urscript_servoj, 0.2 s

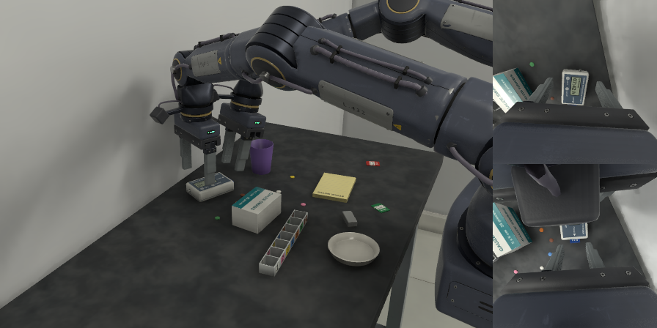R joints -9 81 21 40 -31 60 -49, 657 44 57, 6 25 -97, 97 -24 0, 42. L joints -2 78 16 35 -39 74 -85, 679 133 61, 1 4 -100, 97 -24 0, 84. Torso joints 534. Camera 1 771 527, 58 -69 -44, -77 -64 -2
servoj([-0.1621, 1.4079, 0.3605, 0.7068, -0.5376, 1.0542, -0.8472]) # right
rq_move(157) # right
servoj([-0.0292, 1.3588, 0.2718, 0.6135, -0.6873, 1.2853, -1.4908]) # left
rq_move(60) # left
set_torso([0.534])

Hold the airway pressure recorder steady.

servoj([-0.1630, 1.4073, 0.3607, 0.7067, -0.5372, 1.0548, -0.8464]) # right
servoj([-0.0286, 1.3554, 0.2713, 0.6205, -0.6874, 1.2824, -1.4876]) # left
